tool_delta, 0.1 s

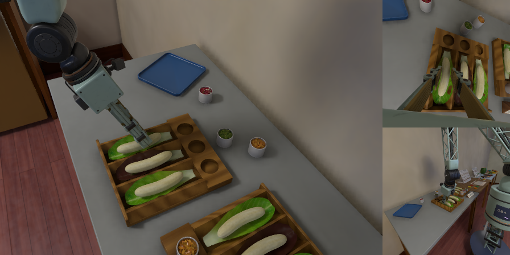R -119 627 557, 46 89 -1, 45 -24 -86, 33. Base. Camera 689, 3 73 69, 100 -4 0

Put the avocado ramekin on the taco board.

R502501496500500500501 B500500500
